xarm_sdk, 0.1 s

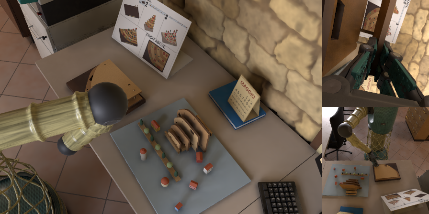R 656 -59 88, 92 40 -2, 2 0 100, 8. Base. Camera 427 -887 1217, 30 51 -81, 86 -51 0
arm.set_servo_cartesian([656.0, -59.2, 87.6, 91.0, -0.6, 113.4])
arm.set_gripper_position(59)
base.move(0.0, 0.0, 0.0)

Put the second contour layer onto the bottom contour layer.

arm.set_servo_cartesian([656.2, -58.9, 85.8, 91.1, -0.9, 113.5])
arm.set_gripper_position(0)
